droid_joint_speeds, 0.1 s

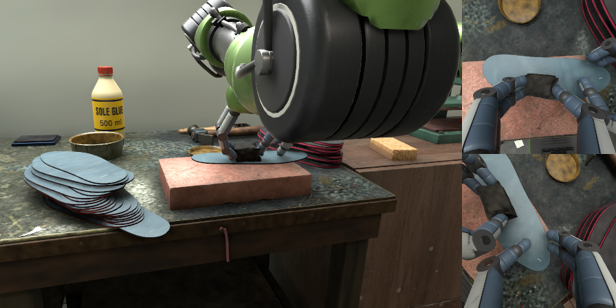R joints -22 18 79 36 -101 45, 556 55 64, 34 26 -90, 87 -46 19, 24, tips 0 -21 145, 12 20 147, -12 20 147. L joints 0 0 101 42 -88 78, 531 143 66, 34 -5 -94, -13 -99 0, 37, tips 0 27 146, 12 -26 147, -12 -26 147. Torso joints 560. Camera -94 360 259, 92 -27 -30, -28 -96 2

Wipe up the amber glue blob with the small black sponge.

[0.00, 0.00, 0.00, 0.00, 0.00, 0.00, 0.77, 0.000, 0.000, 0.000, 0.000, 0.000, 0.000, 0.000, 0.000, 0.000, 0.05, 0.04, -0.04, 0.01, -0.03, -0.04, 0.73, 0.000, 0.000, 0.000, 0.000, 0.000, 0.000, 0.000, 0.000, 0.000, 0.000]
